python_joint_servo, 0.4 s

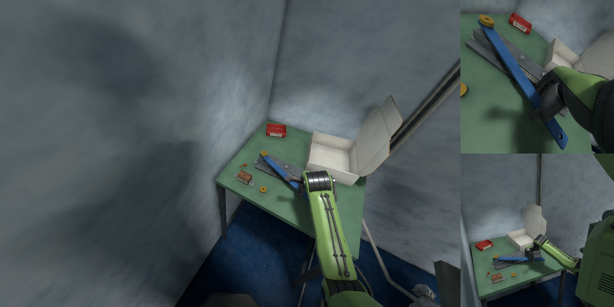R joints 13 17 103 -83 28, 538 -293 51, 0 0 -100, 89 -46 0, 44, tips 15 17 125, 21 77 125, 4 76 125, -13 76 122. Torso joints 739. Base. Head 1 45. Camera 131 1 676, 70 1 -71, 2 -100 0
arm.servo_j([0.220, 0.297, 1.799, -1.444, 0.497])
arm.gripper.move(0.044)
arm.move_thumb(0.015, 0.017, 0.125)
arm.move_index(0.021, 0.077, 0.125)
arm.move_middle(0.004, 0.076, 0.125)
arm.move_ring(-0.013, 0.076, 0.122)
torso.move(0.739)
base.move(0.000, 0.000, 0.000)
head.move(0.016, 0.790)

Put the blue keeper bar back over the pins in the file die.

arm.servo_j([0.215, 0.295, 1.784, -1.422, 0.495])
arm.gripper.move(0.033)
arm.move_thumb(0.015, 0.027, 0.125)
arm.move_index(0.021, 0.069, 0.125)
arm.move_middle(0.004, 0.068, 0.125)
arm.move_ring(-0.013, 0.067, 0.122)
